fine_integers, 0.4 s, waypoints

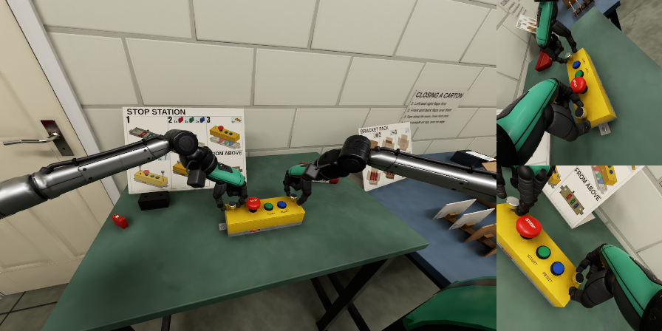R 448 -316 956, -1 0 -100, 98 18 -1, 16, tips 14 24 124, 16 68 125, 6 43 73, -10 40 64, -21 39 58. L 475 -125 957, 0 1 -100, 0 100 1, 15, tips 17 -25 124, 18 -67 125, 6 -44 67, -10 -40 58, -22 -40 54. Base. Camera 151 -33 1298, 78 -33 -53, -36 -93 5
44796,-31576,95625,-20067,-24108,138,1638,1430,2448,12380,1564,6846,12491,649,4325,7306,-1006,4027,6441,-2142,3914,5835,47523,-12515,95705,37,31394,133,1516,1677,-2536,12413,1789,-6742,12545,632,-4362,6679,-978,-4011,5848,-2196,-4046,5365,0,0,0

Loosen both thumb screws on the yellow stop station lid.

44937,-31550,95710,-27894,-14515,5,1627,1529,2456,12478,1558,6826,12486,645,4346,7360,-1005,4018,6570,-2122,3948,5911,47643,-12640,95693,12109,28981,21,1612,1536,-2464,12414,1629,-6802,12545,632,-4369,7210,-979,-4041,6378,-2081,-3898,5800,3,-6,-1
